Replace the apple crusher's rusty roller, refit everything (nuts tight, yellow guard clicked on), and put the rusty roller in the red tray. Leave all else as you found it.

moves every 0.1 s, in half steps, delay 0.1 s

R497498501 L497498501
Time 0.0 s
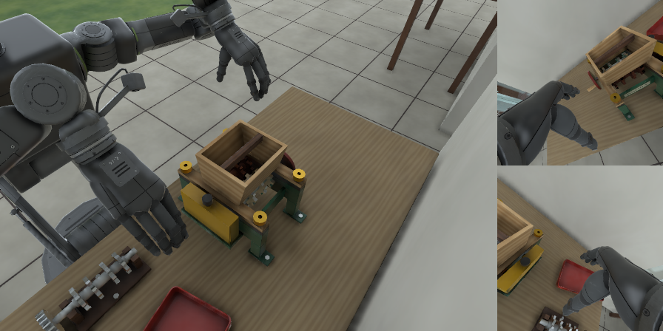C549 R466606313500600500580500440096t515488623i521606624m504606625r487607622l472604602e387588284 L498609407500600500420500560096t515512623i521394624m504394625r488393622l472396602e470604487

hold
Li501500500r500511501l500502501
L497496498i502500500m501500500r500542494l502524507
Li502500500m502500500r502564467l506554496
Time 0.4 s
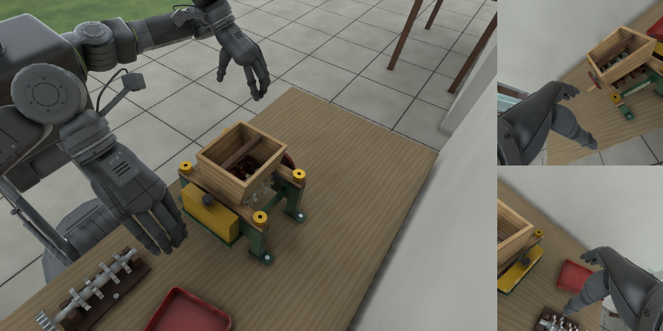C549 R466606314500600500580500440096t515488623i521606624m504606625r487607622l472604602e387588284 L498609408500600500420500560096t515512623i522394624m504394625r488400622l472397603e470604487

Lr503552448l507562468
Lr502524453l504538454
Li501500500l501512464
Ll500500484
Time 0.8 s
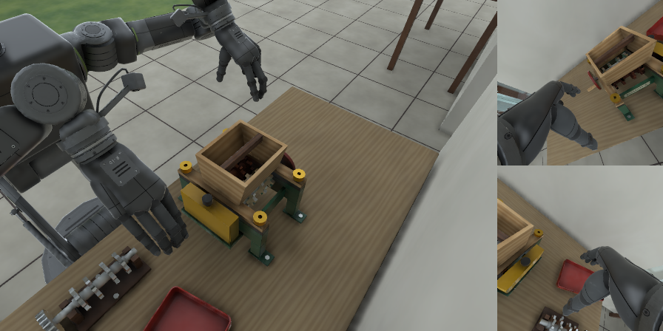C549 R466606314500600500580500440096t515488623i521606624m504606625r487607622l472604602e387588284 L498609407500600500420500560096t515512623i523394624m506394625r490460571l478462570e470604487

Lr500500498l501500495
Lr500500499
Ri501500500r500489501l500498501 Lr500500499l501500498
Ri502500500m501500500r500458494l502476507 Ll500500499
Rm502500500r502436467l506446496
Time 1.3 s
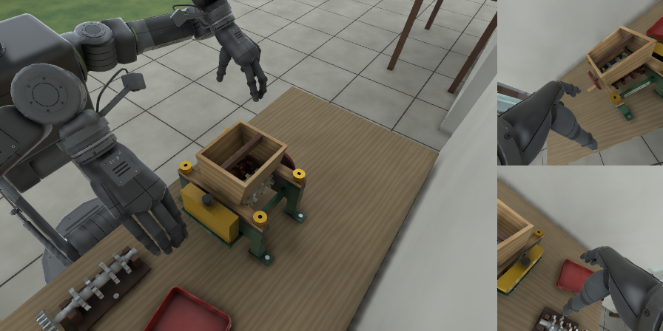C549 R466606314500600500580500440096t515488623i521606624m504606625r487605622l472604603e387588284 L498609407500600500420500560096t515512623i524395624m506394625r490460567l479461561e470604487

Rm502500500r503448447l507438468
Ri501500500r502475456l504462454
Rr501496479l502488462
Rl500500484
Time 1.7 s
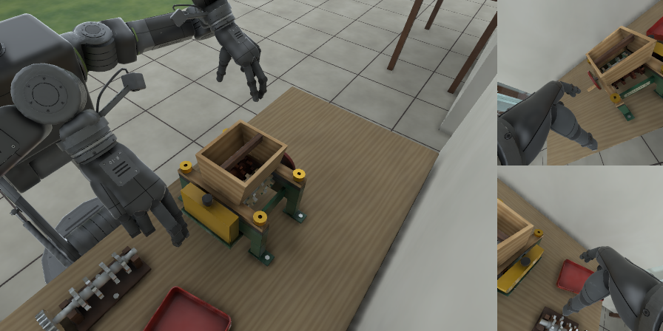C549 R466606314500600500580500440096t515488623i523605624m506606625r490539572l478538570e387588284 L498609407500600500420500560096t515512623i524395624m506394625r490460566l478461560e470604487

Rr500501495l501500495
Rl500500498
R496500502503500499500r500500498
R497502508508500498500r500500499
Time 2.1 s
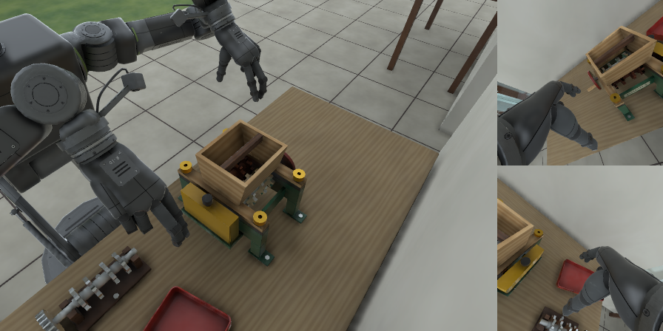C549 R466606314500600500580500440096t515488623i524605624m506606625r490540567l479539560e387588284 L498609407500600500420500560096t515512623i524395624m506394625r490460566l478461560e470604487

R498504513514500497500e495500497
R500504522519502496500r500501499e493496496
R498506528525502495500e492494494
R498508535531504497500e490498493
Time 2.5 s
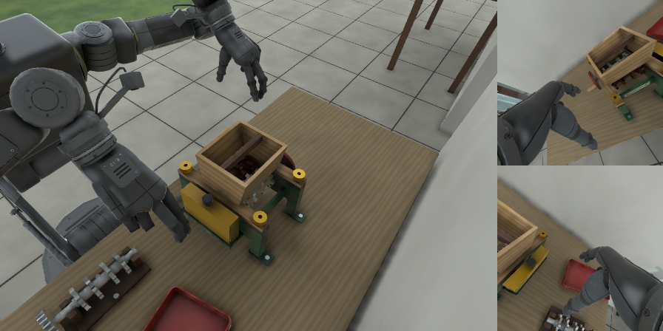C549 R466607316501600508580504440096t515488623i524605624m506606625r490540566l478539560e386588284 L498609407500600500420500560096t515512623i524395624m506394625r490460566l478461560e470604487

R497506541537504496500e488500492
R494504549544508496500e485500490
R492504555550510497500e483500489
R492498559558512500500e482500488
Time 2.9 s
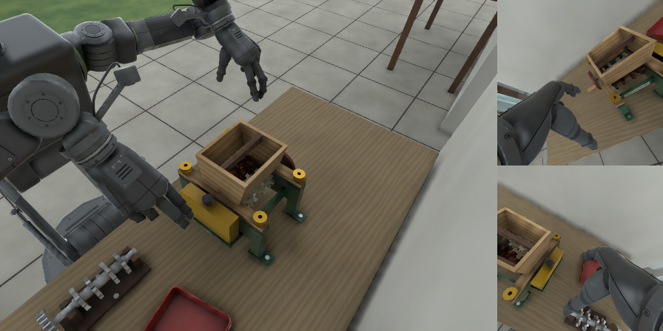C549 R466609325504595531578516440096t515488623i524605624m506606625r490540566l478539560e384588282 L498609407500600500420500560096t515512623i524395624m506394625r490460566l478461560e470604487

R488490562565516503500e480500487
R485482565570520506500e478504486 L497498501
R484472564577524511500e476500486
R485462562584528515500e474502485
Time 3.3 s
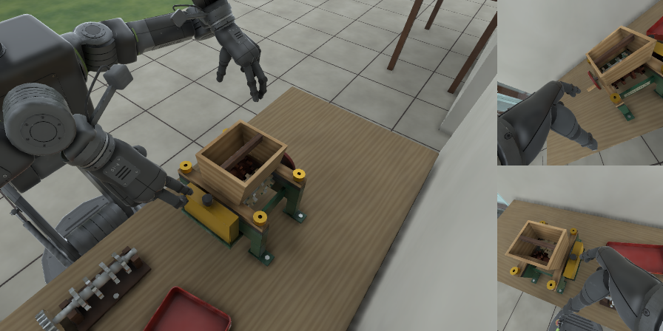C549 R464607339508574566571542444096t515488623i524605624m506606625r490540566l478539560e380588279 L498609407500600500420500560096t515512623i524395624m506394625r490460566l478461560e470604487

R485450555589532521500e474502485
R486442546595536527500e468500483
R489430534598538534500e470502484
R497424519602542542500e465500484
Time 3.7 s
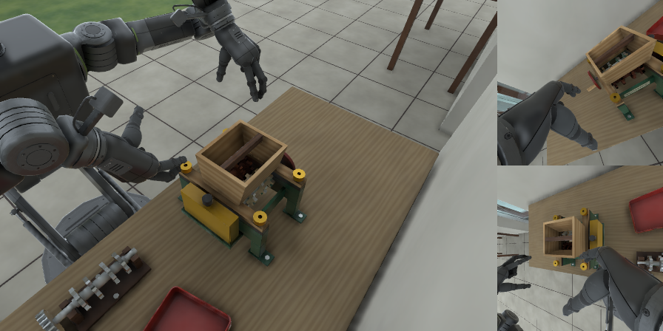C549 R462597351519528594553578467096t515488623i524605624m506606625r490540566l478539560e374588276 L498609407500600500420500560096t515512623i524395624m506394625r490460566l478461560e470604487

R503422507607542548500e467502485
R510424492612544556500e470502487
R517430478614542564500e472504488
R523440465616540571500e480506491
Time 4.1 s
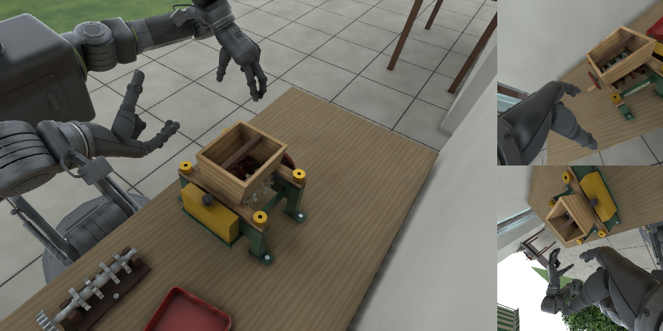C549 R464580353546472584521596520096t515488623i524605624m506606625r490540566l478539560e368587274 L498609407500600500420500560096t515512623i524395624m506394625r490460566l478461560e470604487

R531446453616540571500e478496493
R540452452612542563500e485486497
R543452450603546555500e495474504
R539458442597546549500
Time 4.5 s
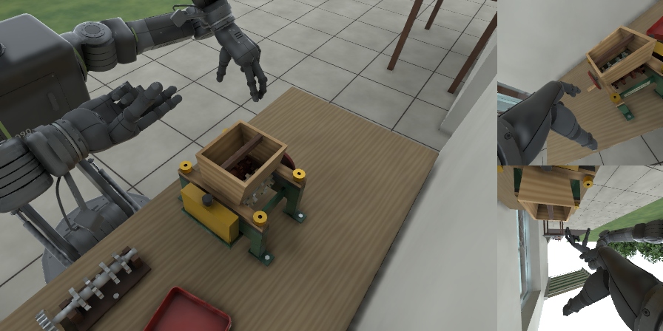C549 R472568343583455534498558581096t515488623i524605624m506606625r490540566l478539560e364586272 L498609407500600500420500560096t515512623i524395624m506394625r490460566l478461560e470604487

R531456422598548544500
R519458404599548540500
R505470395601550536500
R494488397601550536500
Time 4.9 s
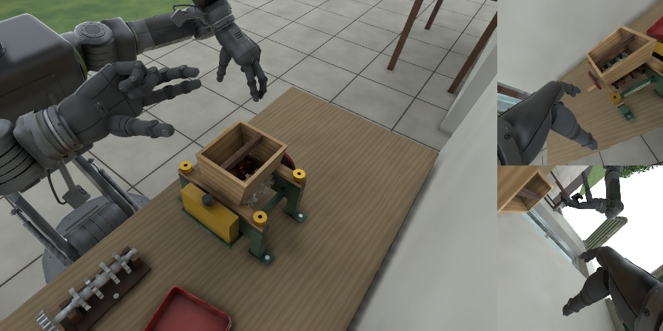C549 R480561327596480482518498598096t515488623i524605624m506606625r490540566l478539560e363581273 L498609407500600500420500560096t515512623i524395624m506394625r490460566l478461560e470604487

R483506407599548535500
R472518416595546535500
R461532428590546534500
R452540442583546534500
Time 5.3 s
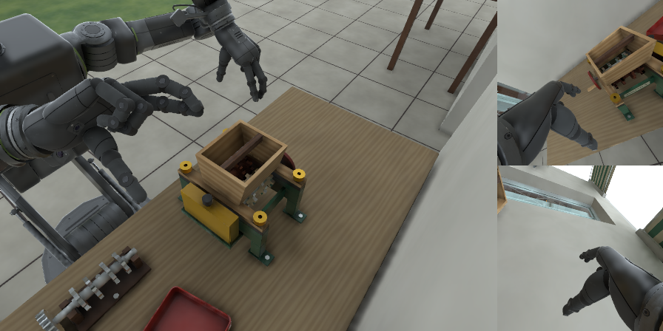C549 R477565305582533453558445561096t515488623i524605624m506606625r490540566l478539560e358579272 L498609407500600500420500560096t515512623i524395624m506394625r490460566l478461560e470604487

R446548454578544535500
R441550465571542533500
R435548475565542532500
R431546485558542532500
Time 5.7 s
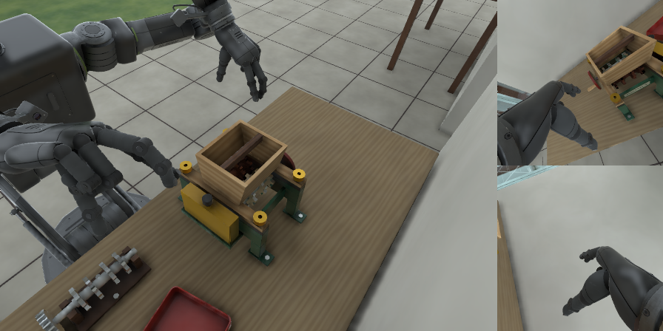C549 R466576297556573461582443509096t515488623i524605624m506606625r490540566l478539560e356578272 L498609407500600500420500560096t515512623i524395624m506394625r490460566l478461560e470604487

R428544493551540532500
R427540497544536532500
R430534501539534531500
R431528502534530528500
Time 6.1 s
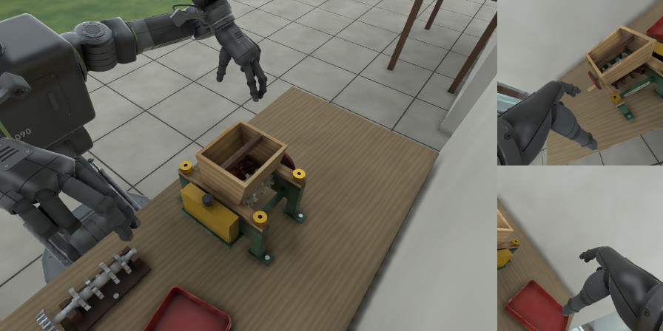C549 R453585296533591476589461474096t515488623i524605624m506606625r490540566l478539560e354577272 L498609407500600500420500560096t515512623i524395624m506394625r490460566l478461560e470604487

R436524505528528526500
R441520506523524523500
R448514506520522521500
R453510505515518517500
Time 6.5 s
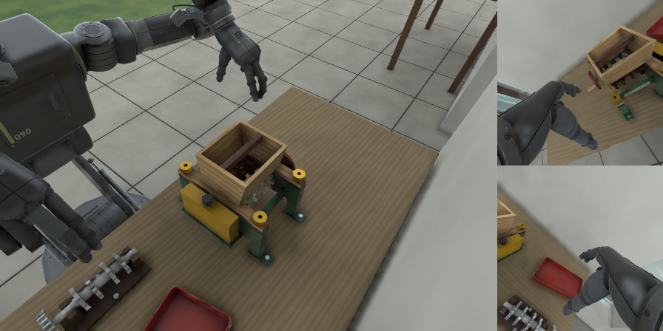C549 R440591298513599491586484452096t515488623i524605624m506606625r490540566l478539560e352576272 L498609407500600500420500560096t515512623i524395624m506394625r490460566l478461560e470604487

R461506505512514515500
R469504503508510513500
R479502503506508509500
R487500501
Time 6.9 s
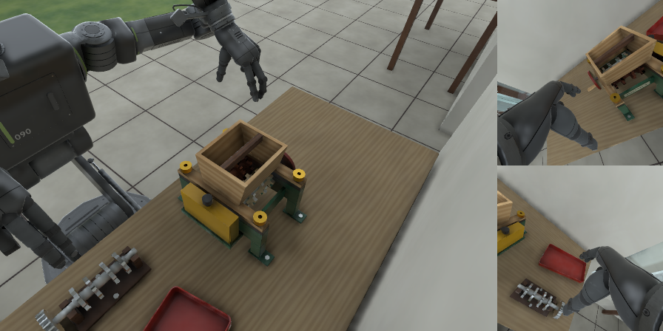C549 R432593299502600499581498442096t515488623i524605624m506606625r490540566l478539560e350575272 L498609407500600500420500560096t515512623i524395624m506394625r490460566l478461560e470604487

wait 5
R497498501
R496498499
hold
hold
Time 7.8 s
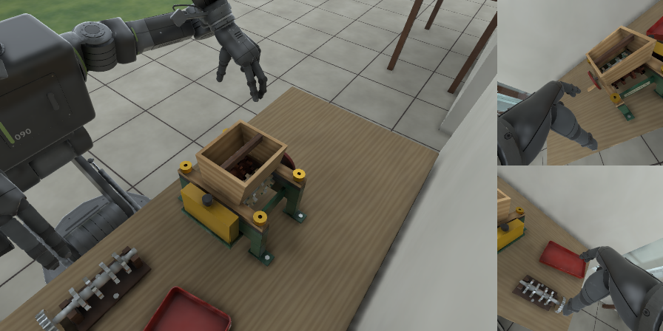C549 R430593299500600500580500440096t515488623i524605624m506606625r490540566l478539560e350575272 L498609407500600500420500560096t515512623i524395624m506394625r490460566l478461560e470604487

R497498501
hold
L495490497
L493472486
L490450472
L485434451500504500500e545476426
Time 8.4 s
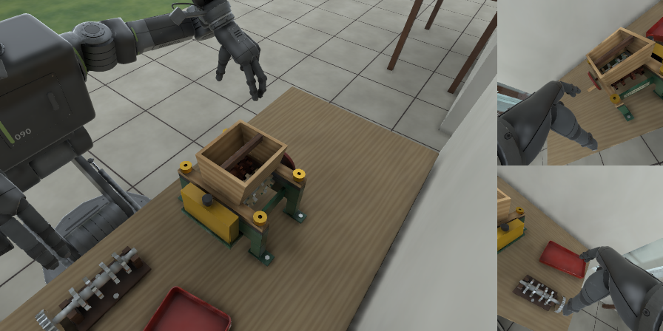C549 R430593299500600500580500440096t515488623i524605624m506606625r490540566l478539560e350575272 L498607407500600500420500560096t515512623i524395624m506394625r490460566l478461560e471604485

L477432434500512500500e539454427
L471448413501524498500e535456422
L466470400501534498500e534474414
L464486389500540500500e531486407
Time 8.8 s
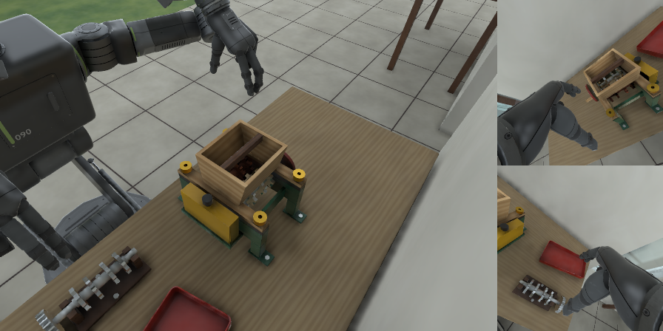C549 R430593299500600500580500440096t515488623i524605624m506606625r490540566l478539560e350575272 L494595392500600500427500568096t515512623i524395624m506394625r490460566l478461560e481596466

L463492386498540499500
L464490389498540499500
L465490397498538499500
L471492413498532499500
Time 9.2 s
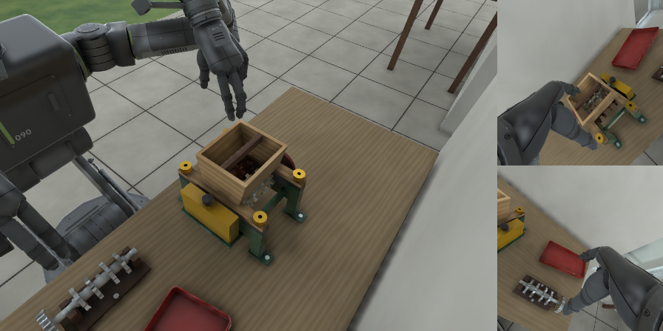C549 R431593299500600500580500440096t515488623i524605624m506606625r490540566l478539560e350575272 L488594373500600501445500583096t515512623i524395624m506394625r490460566l478461560e485595452

L479494435498524499500
L487496465
L494496491500506500500
L498498503
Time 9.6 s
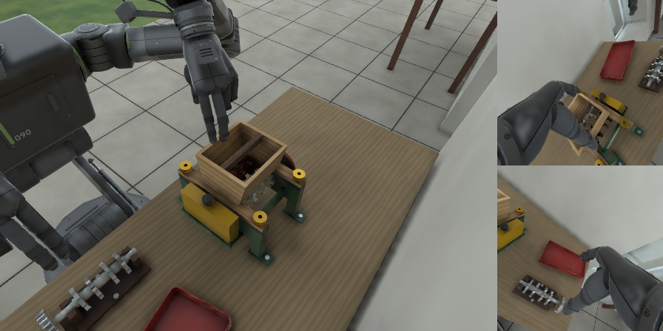C549 R430593299500600500580500440096t515488623i524605624m506606625r490540566l478539560e350575272 L484593358500600500460500592096t515512623i524395624m506394625r490460566l478461560e486594440

hold
hold
hold
hold
L499496502
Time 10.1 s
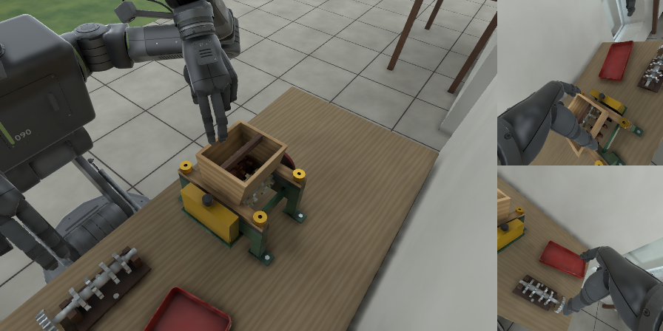C549 R430593299500600500580500440096t515488623i524605624m506606625r490540566l478539560e350575272 L484593359500600500461500592096t515512623i524395624m506394625r490460566l478461560e486594440

hold
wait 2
B500502500
B502509499
L498498503 B505521498
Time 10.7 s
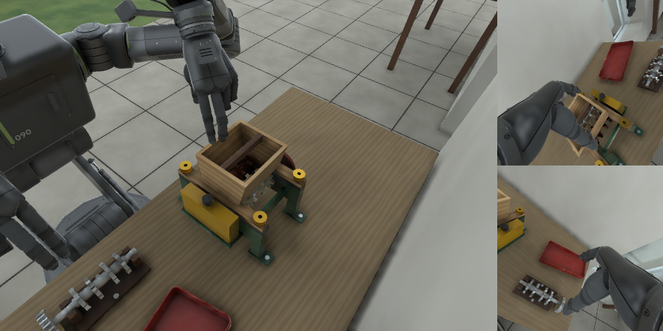C549 R430593299500600500580500440096t515488623i524605624m506606625r490540566l478539560e350575272 L484592359500600501461500592096t515512623i524395624m506394625r490460566l478461560e486594440

B508534496
B510546495
B512554495
R499496504 B513559495
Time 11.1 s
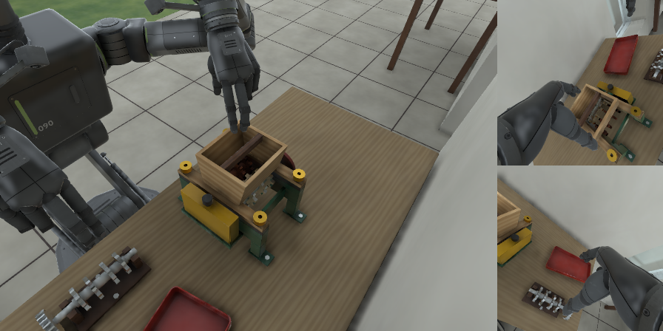C549 R442593309500600500580500440096t515488623i524605624m506606625r490540566l478539560e360575281 L496592368500600501462500592096t515512623i524395624m506394625r490460566l478461560e497594448

B513560494
B513559494
B512554494
B510545495
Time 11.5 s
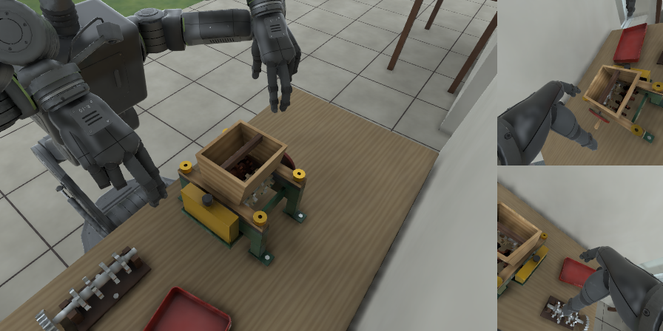C549 R460593325500600500579500438096t515488623i524605624m506606625r490540566l478539560e377575298 L515592383500600500463500593096t515512623i524395624m506394625r490460566l478461560e518594462

B507535496
B505523498
hold
hold
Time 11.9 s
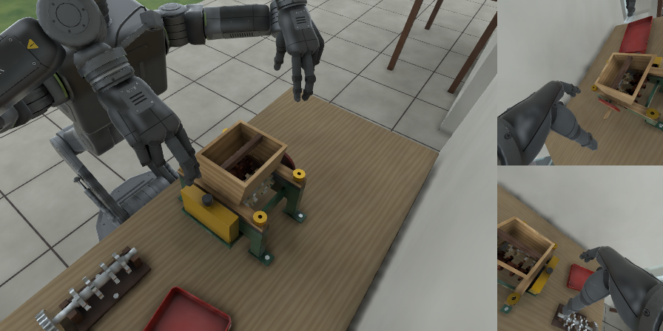C549 R470593333500600500578500437096t515488623i524605624m506606625r490540566l478539560e388575309 L526592391500600500464500593096t515512623i524395624m506394625r490460566l478461560e531594471

hold
hold
hold
hold
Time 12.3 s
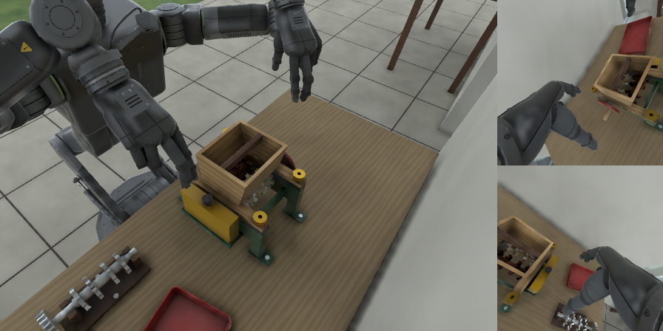C549 R469593332500600500578500437096t515488623i524605624m506606625r490540566l478539560e388575309 L525592390500600500464500593096t515512623i524395624m506394625r490460566l478461560e530594471

hold
hold
hold
R503502502t500505501i500491501m500494500 L504504491500512500500t500495501i500509501m500506500
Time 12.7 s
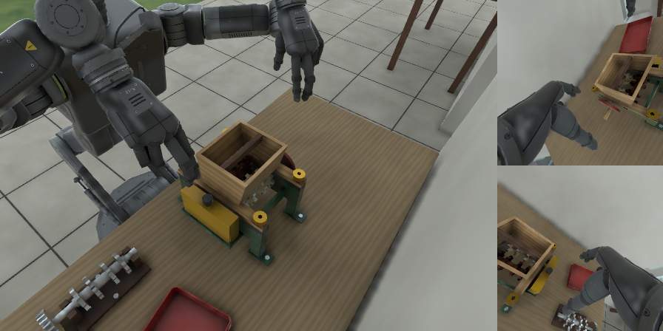C549 R469593332500600500578500437096t515488623i524605624m506606625r490540566l478539560e388575309 L525592390500600500464500593096t515512623i524395624m506394625r490460566l478461560e531594471

R509508504t500511501i500486501m500489500 L512514479500528500500t500489501i500514501m500511500
R514514504t500511501i500486500m500488500 L520522467500542500500t500489501i500514501m500512500
R517518504t500513500i500489500m500488500 L523526462500548500500t500487500i500511500m500512500
R520520506t500512500i500488500m500488500 L522528460500552500500t500488500i500511500m500512500
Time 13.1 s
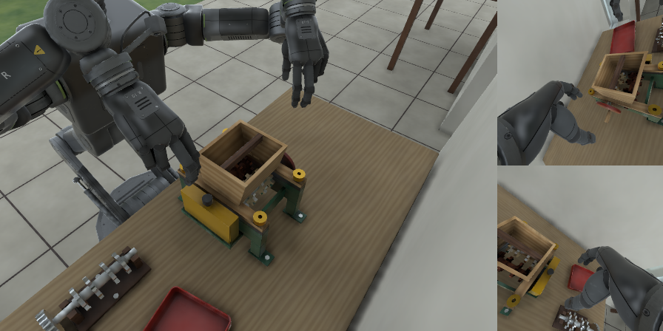C549 R472595333500600500578500437079t515499624i524590625m506595625r490540566l478539560e390575309 L528596386500600501484499599080t515501624i524409626m506405625r490460566l478461560e531597469

R522522507t500513500i500487500m500488500 L522528460498554499500t500487500i500511500m500512500
R526526508t500513500i500488500m500488500 L523528458497554501500t500487500i500511500m500512500
R529530507t500511500i500489500m500488500 L525528459497554501500t500489500i500510500m500512500
R528532509t500510500i500495500m500489500 L523530458500552500500t500491500i500505500m500505500
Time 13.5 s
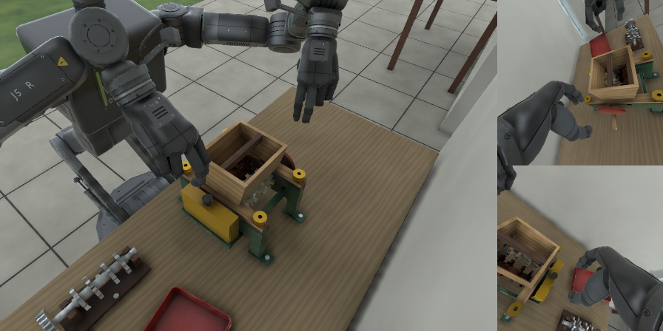C549 R477600334500600500578500437049t515514624i524576625m506580625r490540566l478539560e393577309 L533601378500600500519500598050t515486624i524423626m506420625r490460566l478461560e530600461

R525534510t500507500i500496500m500495500 L521530458500552500500t500498500i500503500m500505500
R520536509t500502500m500496500 L513530458498548499500t500498500
R516536508t500499500i500499500m500499500 L508530460498546499500t500498499i500503499l501500499
R510536507t500506499i500496499m500495499r500500499l501500499 L499536458499544497500t501488498i499507499m500506499r500499498l501499498
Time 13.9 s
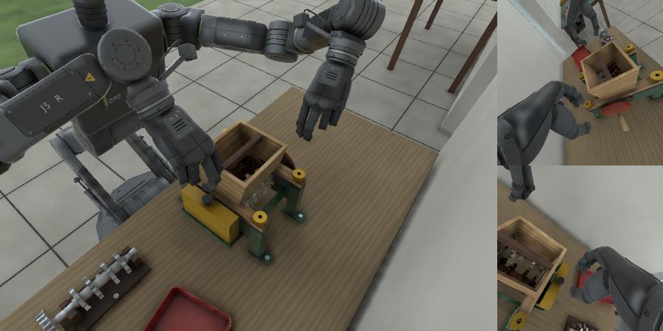C549 R482608336500600500578500437035t515521624i524570625m506571625r490540566l478539560e399580309 L537609368499600500554500584038t515480624i524428625m506427625r490460566l479461560e527600446

R507532507t500502500i501500500m500499500r500500499l501500500 L490540454499542497500t500499500i500501500m500501500r500499500l501500500
R504530505t500506499i500497499m500497499l500500499 L481544456500538500500t500493499i499503500m500505499r500500499l500500499
R504526505t500499500i500502500m500501500r500500501l500500501e501506498 L477542458500532500500t499505501i500496500m500498500r500500501l500500501
R501524506 L479536467500526500500i500497500
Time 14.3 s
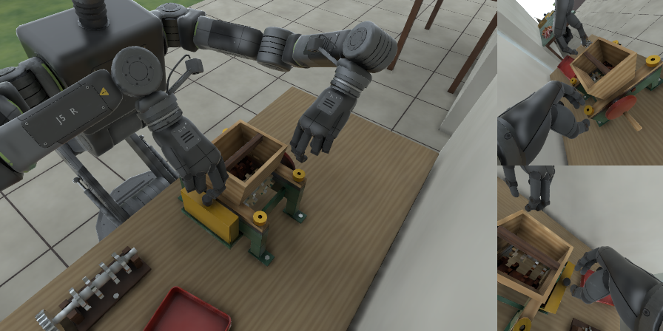C549 R483615336500600500578500437028t515526624i524568625m506569625r490540566l479539559e400583308 L535617359499600500574500567028t515474623i523431625m506431625r490460565l479461559e521600434

R501516506i500502501 L483526474499518497500
R499508504 L489512488498510499500
hold
Rl500500499
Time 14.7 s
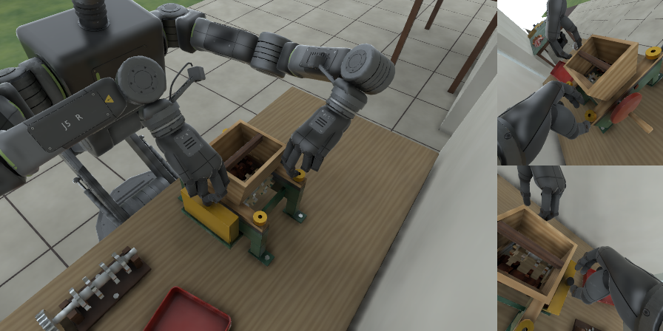C549 R484617337500600500578500437031t515524624i524570626m506570625r490540567l479539560e400584308 L532621355500600500580500560036t515479624i523428625m506428625r490460566l479461560e519600429

R499498502 L499498504500500500500
hold
R499508502 L499498502
R501526503
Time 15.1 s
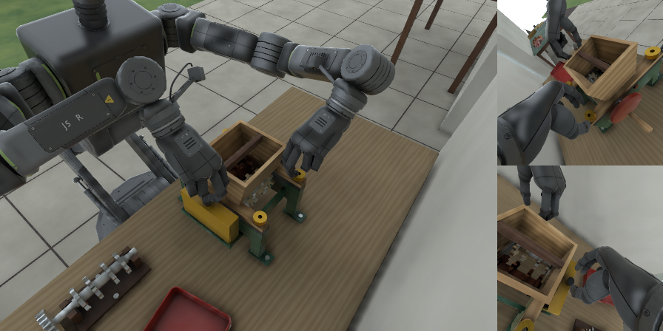C549 R484618337500600500578500437031t515524624i524570626m506570625r490540567l479539559e400584308 L533621356500600500580500560036t515479624i523428625m506428625r490460566l479461560e519600429

R501536503
R499534502
R499528502 L498498503
R499526502
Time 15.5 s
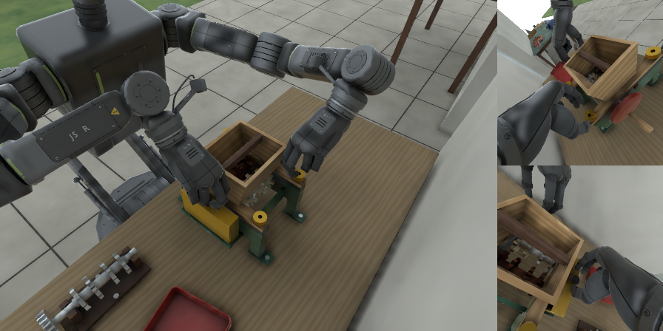C549 R484624337500600500578500437031t515524624i524570626m506570625r490540567l479539559e400587308 L533621355500600500580500560036t515479624i523428625m506428625r490460566l479461560e519600429

R498520503
hold
R499500502
hold
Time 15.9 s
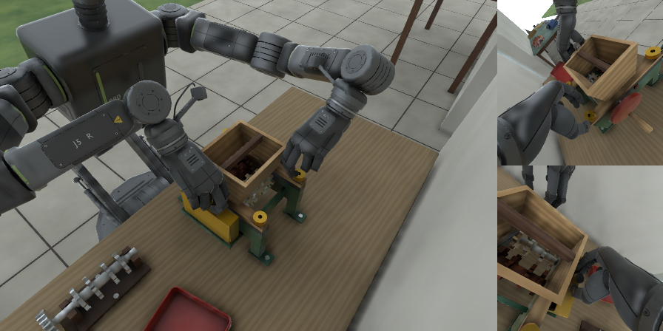C549 R484627337500600500578500437031t515524624i524570626m506570625r490540567l479539559e400589307 L533621356500600500580500560036t515479624i523428625m506428625r490460566l479461560e519600429

hold
hold
hold
R501496503
R502496504
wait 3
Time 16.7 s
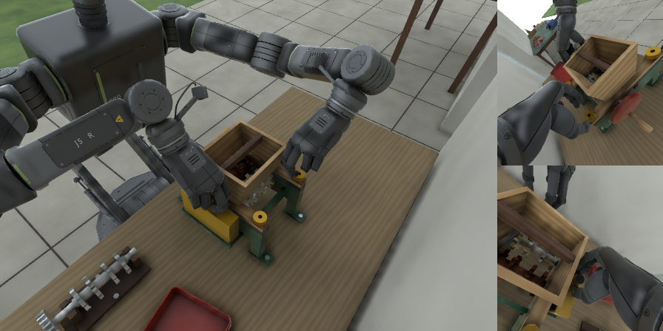C549 R484627337500600500578500437031t515524624i524570626m506570625r490540567l479539559e400589307 L533621356500600500580500560036t515479624i523428625m506428625r490460566l479461560e519600429

Rt500502501i500496500m500498501
Rt500504501i500494500m500496501
Rt500504500i500494500m500495500
Rt500506500i500494500m500494500
Rt500506500i500494500m500494500
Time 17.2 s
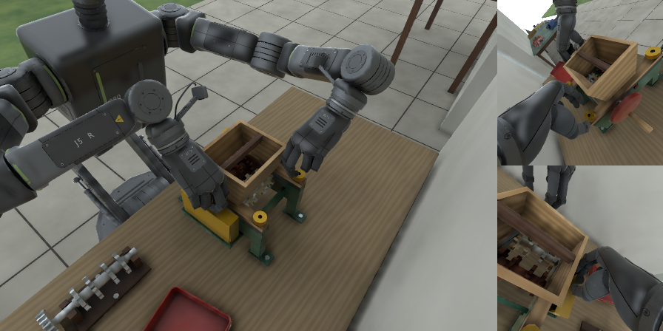C549 R484627337500600500578500437023t515527625i524564626m506566626r490540567l479539559e400589307 L533621356500600500580500560036t515479624i523428625m506428625r490460566l479461560e519600429

Ri500494500m500495500
Rt500500499i500494500
Rt500499499i500494499m500499499
Rt500503499i500497499m500498499
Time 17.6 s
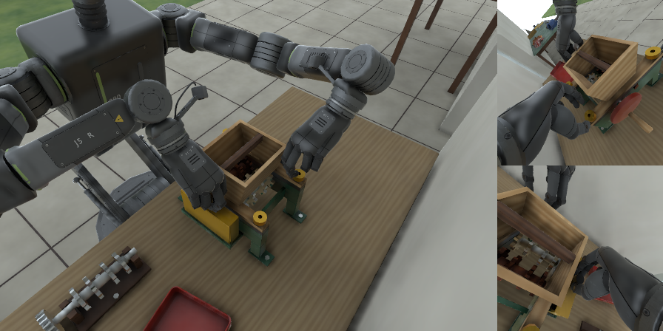C549 R484627337500600500578500437016t515529624i524557626m506562626r490540567l479539559e400589307 L533621356500600500580500560036t515479624i523428625m506428625r490460566l479461560e519600429

Rt501515497i499495498m500493497r500500498
Rt502524493i498492497m500490496r500500497l501500497
Rt502524492i497491496m500489495
R499496502i497490496m499488495r500500497
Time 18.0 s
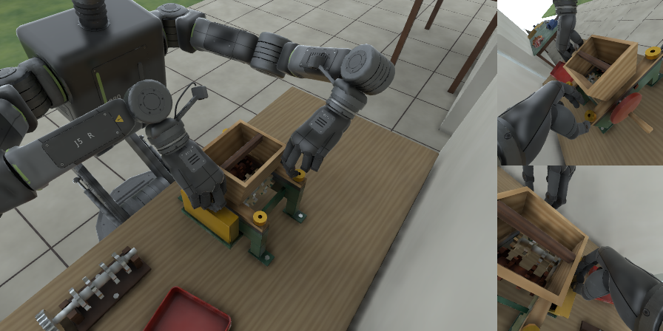C549 R484627337500600500578500437012t516532624i524557625m506562626r490540564l479539558e400589307 L532621356500600500580500560036t515479624i523428625m506428625r490460566l479461560e519600429

R499488502m499488495r500500497l501501497
R497478501r500500497
R492478494r500500497
R484484484r500500497l500500498
